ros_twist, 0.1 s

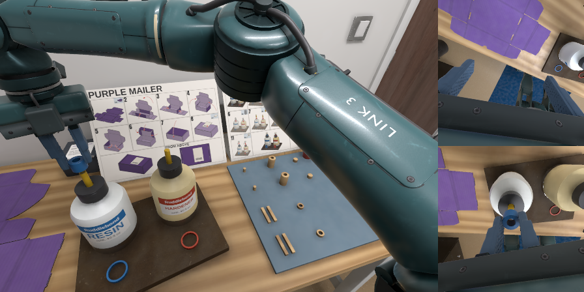R 453 129 257, 0 0 -100, 21 -98 0, 25. L 412 442 423, 0 0 -100, 16 -99 0, 110. Base. Head -19 36. Camera 112 -28 487, 76 -26 -59, -32 -95 0

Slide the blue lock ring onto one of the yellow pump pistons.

right_twist: {linear: {x: -0.003, y: 0.001, z: -0.016}, angular: {x: 0.00, y: 0.00, z: 0.00}}
right_gripper: {position: 0.019}
left_twist: {linear: {x: 0.000, y: 0.000, z: 0.000}, angular: {x: 0.00, y: 0.00, z: 0.00}}
left_gripper: {position: 0.110}
cmd_vel: {linear: {x: 0.000, y: 0.000}, angular: {z: 0.00}}
head: {pan: 0.00, tilt: 0.00}
